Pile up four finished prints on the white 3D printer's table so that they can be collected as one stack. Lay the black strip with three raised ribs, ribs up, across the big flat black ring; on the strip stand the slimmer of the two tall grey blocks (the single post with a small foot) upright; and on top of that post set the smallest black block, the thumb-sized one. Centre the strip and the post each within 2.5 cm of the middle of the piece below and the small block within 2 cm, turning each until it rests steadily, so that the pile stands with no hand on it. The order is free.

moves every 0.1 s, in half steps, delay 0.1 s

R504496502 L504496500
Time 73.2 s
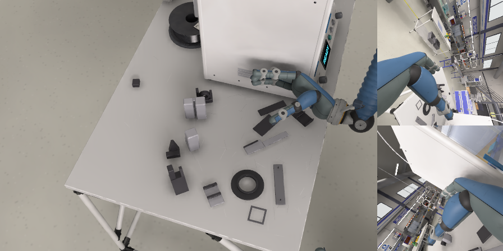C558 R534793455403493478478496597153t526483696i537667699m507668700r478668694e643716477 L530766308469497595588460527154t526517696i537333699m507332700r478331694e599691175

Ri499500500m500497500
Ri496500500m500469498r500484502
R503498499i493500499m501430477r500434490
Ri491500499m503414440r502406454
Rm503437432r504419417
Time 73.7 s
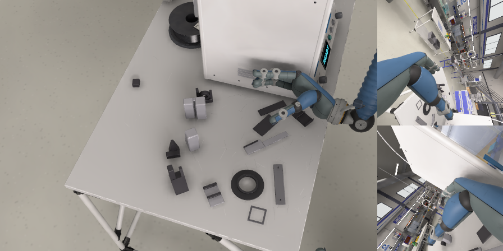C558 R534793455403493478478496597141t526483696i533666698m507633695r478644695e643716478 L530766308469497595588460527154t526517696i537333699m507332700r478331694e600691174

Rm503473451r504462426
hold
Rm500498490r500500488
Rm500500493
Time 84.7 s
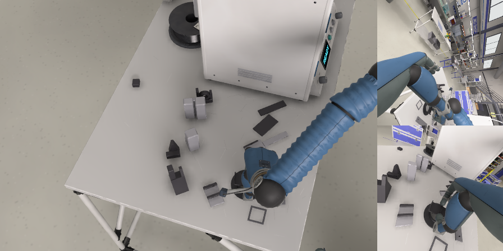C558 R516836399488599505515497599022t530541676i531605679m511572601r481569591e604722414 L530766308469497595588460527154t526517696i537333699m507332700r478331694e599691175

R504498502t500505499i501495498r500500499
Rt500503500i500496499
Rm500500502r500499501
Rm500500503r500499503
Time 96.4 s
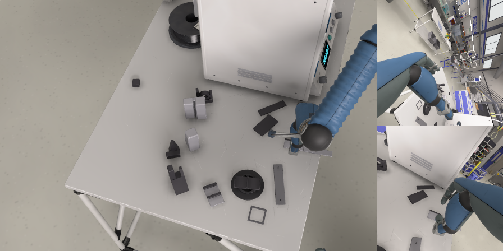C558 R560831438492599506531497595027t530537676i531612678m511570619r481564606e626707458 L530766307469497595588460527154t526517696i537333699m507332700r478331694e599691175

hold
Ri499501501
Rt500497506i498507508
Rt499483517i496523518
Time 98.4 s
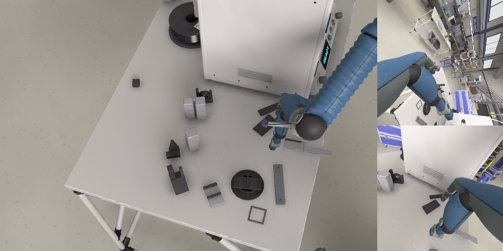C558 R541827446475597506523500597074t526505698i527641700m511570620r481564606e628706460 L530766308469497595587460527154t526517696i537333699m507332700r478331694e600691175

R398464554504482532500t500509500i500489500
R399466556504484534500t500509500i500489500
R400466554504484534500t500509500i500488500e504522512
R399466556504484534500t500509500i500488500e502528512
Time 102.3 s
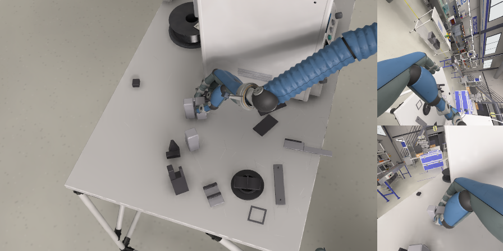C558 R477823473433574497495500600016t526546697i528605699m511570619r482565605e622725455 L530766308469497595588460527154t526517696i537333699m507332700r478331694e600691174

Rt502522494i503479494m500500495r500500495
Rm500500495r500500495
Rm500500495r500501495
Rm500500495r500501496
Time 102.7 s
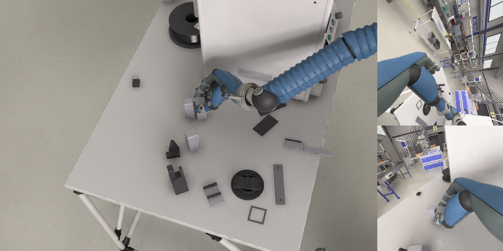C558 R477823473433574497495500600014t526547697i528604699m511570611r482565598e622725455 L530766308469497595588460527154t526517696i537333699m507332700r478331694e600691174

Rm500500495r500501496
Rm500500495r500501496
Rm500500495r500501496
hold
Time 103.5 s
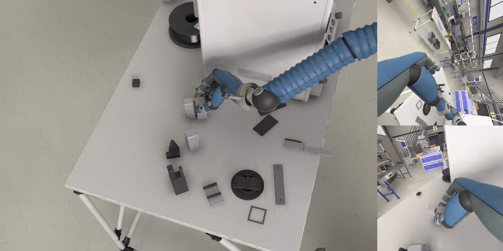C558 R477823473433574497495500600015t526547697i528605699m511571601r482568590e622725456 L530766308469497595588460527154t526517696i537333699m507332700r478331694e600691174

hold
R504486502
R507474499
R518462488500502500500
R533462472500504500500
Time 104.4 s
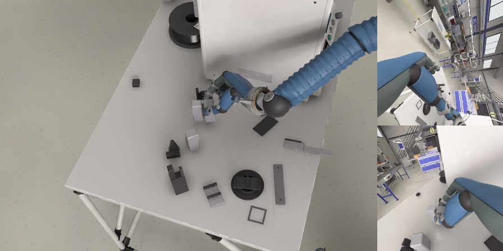C558 R488816461432574500500500600015t526547697i528605699m511572601r482568590e625716459 L530766308469497595588460527154t526517696i537333699m507332700r478331694e600691174

R565500399499506497500
R552498394499506497500
R534498384497508497500
R518498382499508497500
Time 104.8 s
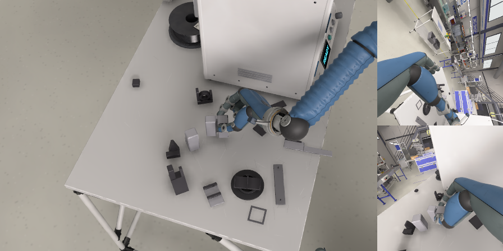C558 R498815442432574503504500600015t526547697i528605699m511572601r482568590e622713454 L530766308469497595588460527154t526517696i537333699m507332700r478331694e600691174

R488498387499508497500
R463498399499506497500
R445498417498506499500
R445498439
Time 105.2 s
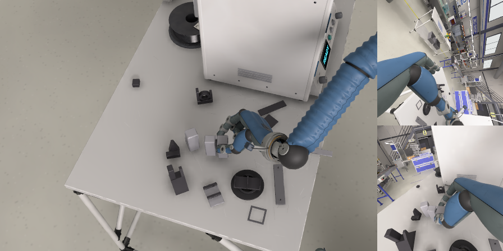C558 R493815423433574506509500600015t526547697i528605699m511572601r482568590e613715439 L530766307469497595587460527154t526517696i537333699m507332700r478331694e599691175

R463508463500504500500
R482514482
R498512495
hold
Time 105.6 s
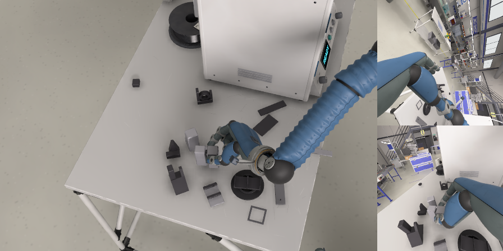C558 R487818418434575508512500599015t526547697i528605699m511572601r482568590e610719431 L530766308469497595587460527154t526517696i537333699m507332700r478331694e599691175

L504496502
hold
hold
hold
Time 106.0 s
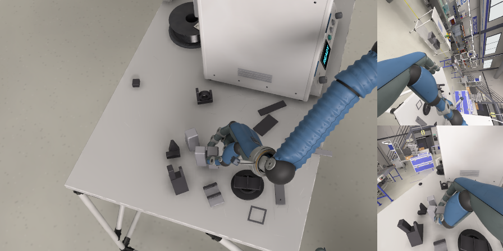C558 R487818418434574507511500599015t526547697i528605699m511572601r482568590e609720431 L530766308469497595588460527154t526517696i537333699m507332700r478331694e599691175

R504496502t503521494m500501500
R504500502
R504508502
R504514502
R504516502
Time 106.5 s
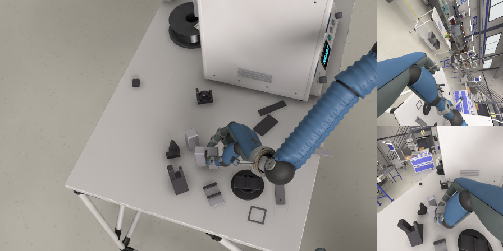C558 R487819418434575507511500599015t526547697i528605699m511572601r482568590e609720431 L530766308469497595588460527154t526517696i537333699m507332700r478331694e599691175

R504514502
R504512502
R504508500
hold
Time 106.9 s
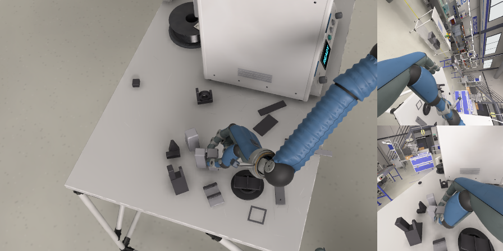C558 R487823418434574507511500599015t526547697i528605699m511572601r482568590e609723430 L530766308469497595588460527154t526517696i537333699m507332700r478331694e599691175

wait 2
Rt502516496i502484496
R504496502t501505499i501494499
Rt500499500i500501500
Rt500498500i500502500
Rt500497500i500503500
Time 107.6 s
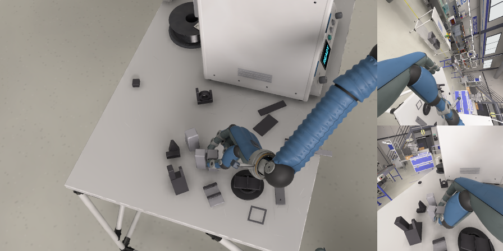C558 R487823418434574507511500599019t526545697i528607700m511572601r482568590e609723430 L530766308469497595588460527154t526517696i537333699m507332700r478331694e599691175

Rt500496500i499504500
Rt500491500i499508500m500498508r500498507
Ri499506500m500497512r500496510
Rm499497512r500496511
Rm499500509r500499509
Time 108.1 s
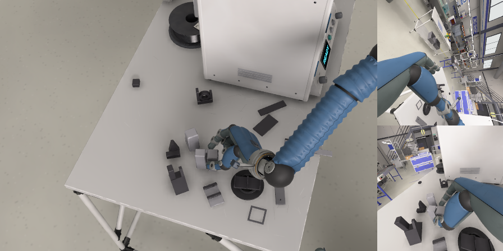C558 R487823418434574507511500599030t526536697i527614700m511570611r482565598e609723430 L530766308469497595588460527154t526517696i537333699m507332700r478331694e599691175

Rm499501507r500500506
R504494502m500500504r500501504
R504482502m500501503r500500502e499510497
R505466504
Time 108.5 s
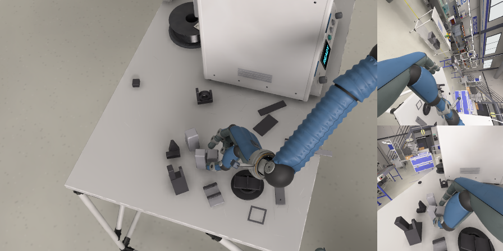C558 R487823418434574507511500599031t526536697i527615700m511569618r482565605e609723430 L530766308469497595588460527154t526517696i537333699m507332700r478331694e599691175

R506444511500498500500
R508432527
R512442565500496500500
R517466602500494500500
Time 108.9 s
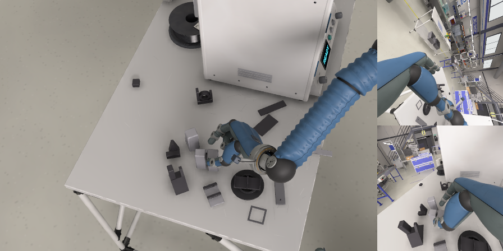C558 R487815419433574507510500599031t526535697i527615700m511570619r482565606e611718433 L530766308469497595588460527154t526517696i537333699m507332700r478331694e599691175

R521490629500494500500
R521502634500492500500
R522508632499494502500
R523514628500494500500e541518569
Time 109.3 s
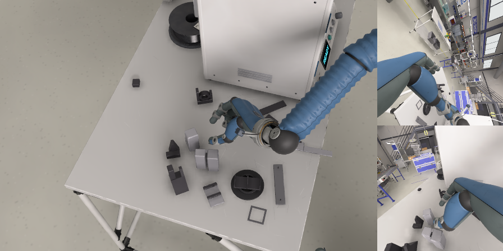C558 R490812442433574504506499600031t526535697i527615700m511570619r482565606e621713451 L530766308469497595588460527154t526517696i537333699m507332700r478331694e599691175

R524522626500494500500
R522530626500494500500
R523538624
R521544619502496501500
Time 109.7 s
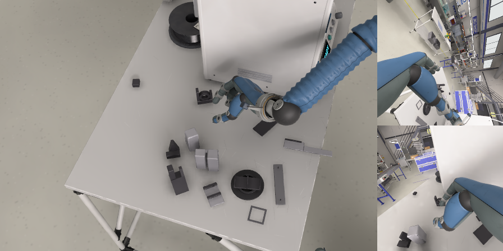C558 R493816462433575501502500600031t526535697i527615700m511570619r482565606e628714461 L530766307469497595588460527154t526517696i537333699m507332700r478331694e600691174

R521544608502496501500
R517540591502496501500
R516530567
R511520543e504534506
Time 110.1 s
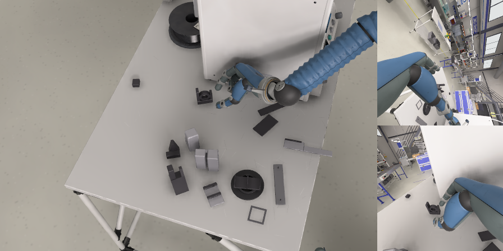C558 R496825484434575499498500600031t526535697i527615700m511570619r482565606e634720470 L530766308469497595588460527154t526517696i537333699m507332700r478331694e600691174

R509508532e499530502
R509506525e506522507
R512504524496494505500e507512509
Re514510514
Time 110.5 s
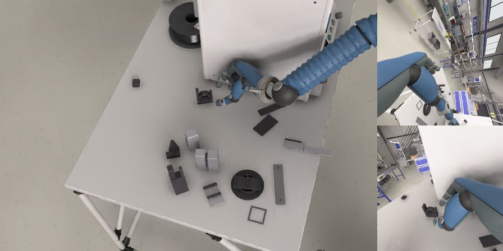C558 R496827485435576503501497600031t526536697i527615700m511570619r482565606e633722468 L529766307469497595587460527154t526517696i537333698m507332700r478331694e599691175

Rr500500501
hold
Rt500501500i500498500
R514498519491496507500t500504500i500495500m500500499r500500499
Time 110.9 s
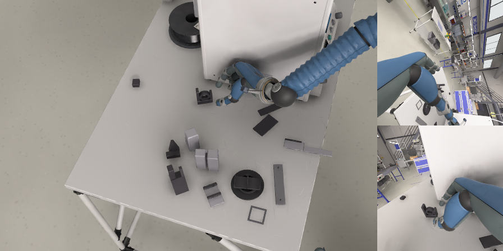C558 R496827486435576505502495600031t526536697i527615700m511570619r482565607e632722468 L529766308469497595588460527154t526517696i537333699m507332700r478331694e598690175

R516496515491502507500t501512498i501488498m500500495r500500495
R514494508491510507500t502520496i503480496m500499495
R512492503493518508500t500497501i500502500m500500502r500500501 L504496500
R509492495493524508500m500500504r500500504
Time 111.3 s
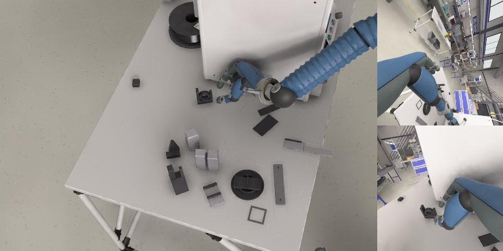C558 R497827487435576508507496600014t527547696i528604698m511570615r482565603e631722467 L530766308470497595588460527154t526517696i537333699m507332700r478331694e599691175

R506492490493526506500
R503494482497520503500i499504501m500501502
R500494483497514501500m500500501
R501496487500508500500
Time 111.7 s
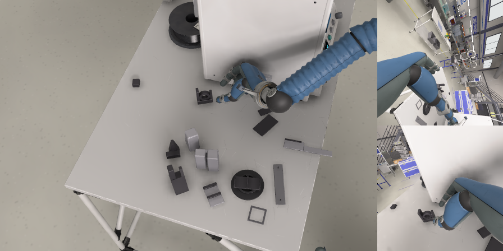C558 R498826486435574517524500597028t526537698i528613700m511570619r481565607e627724461 L530766308469497595588460527154t526517696i537333699m507332700r478331694e600691174

hold
hold
R508496507 L506496507
hold
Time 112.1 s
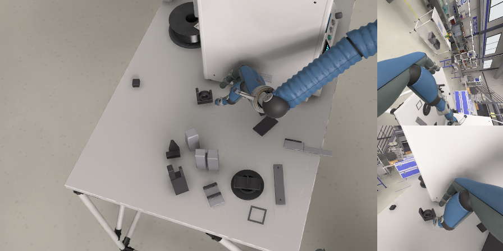C558 R498826484435574518527499596029t526537698i527613700m511570620r481565607e625724460 L530766307469497595587460527154t526517696i537333699m507332700r478331694e600691174

R505496504
R500498500
R490502503 L503496499
R479506509500498500500
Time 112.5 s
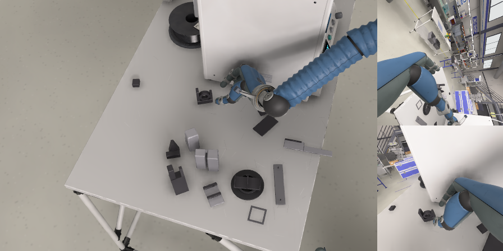C558 R498826485435574518527500596029t526537698i527613700m511570620r481565607e625724460 L530766308469497595588460527154t526517696i537333699m507332700r478331694e599691174

R461516516
R450524523500496500500
R449540520
R459546516
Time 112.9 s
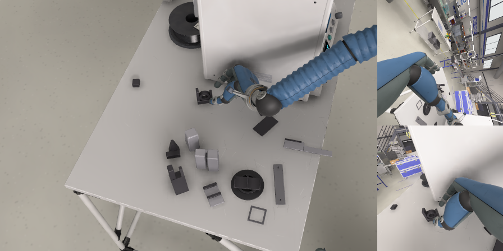C558 R491829487436575517525500597029t526537698i527613700m511570620r481565607e622729456 L530766307469497595587460527154t526517696i537333699m507332700r478331694e599691174

R473546508
R487538505
R497528503
R502520501
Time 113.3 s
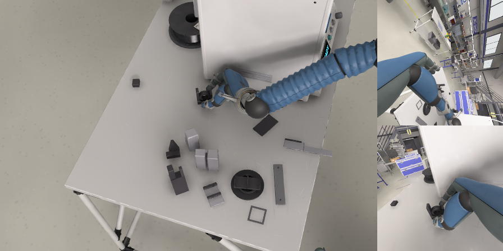C558 R484838490436575516525500597029t526537698i527613700m511570620r481565607e618739448 L530766308469497595587460527154t526517696i537333699m507332700r478331694e599691174

R506512502 L504496502
hold
hold
hold
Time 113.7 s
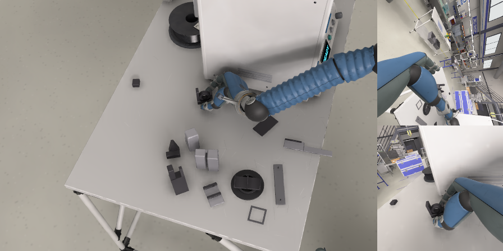C558 R484841490435574516525500597029t527537698i527613700m511570620r481565607e617742447 L530766308469497595588460527154t526517696i537333699m507332700r478331694e599691175

Rt499506500i500494500
R504500502
R504498502i500494500
Rt499505500i501494500
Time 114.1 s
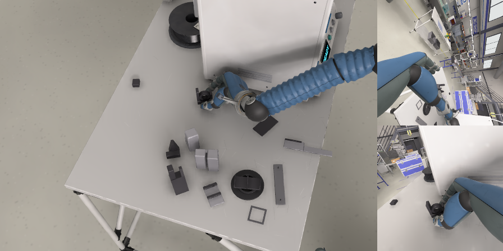C558 R483841490435574516524500597022t528541698i528608700m511570620r481565607e617742447 L530766308469497595588460527154t526517696i537333699m507332700r478331694e599691175

Rt499505500i501494500
Rt499505500i501494500
Rt498506500i500494500 L504496500
Rt498506500i500494500
